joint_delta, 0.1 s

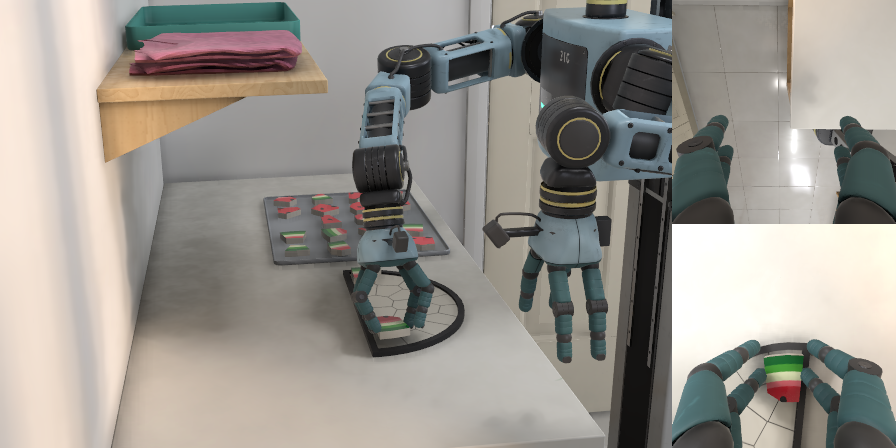R joints 84 -9 -105 67 -83 55 -113, 419 191 45, -4 35 -94, 99 11 0, 48, tips 19 -32 131, 19 32 131, -19 26 134, -19 -27 134. L joints 107 117 -100 124 -93 99 -82, 282 480 162, 0 0 -100, 0 -100 0, 112, tips 19 66 131, 19 -66 131, -19 -66 131, -19 66 131. Torso joints 635. Base. Camera 637 1388 602, -11 -94 -32, -99 12 -2

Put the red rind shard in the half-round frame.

R499499500499500499500501t500500499i500501500m500486497r500515497 B500500500
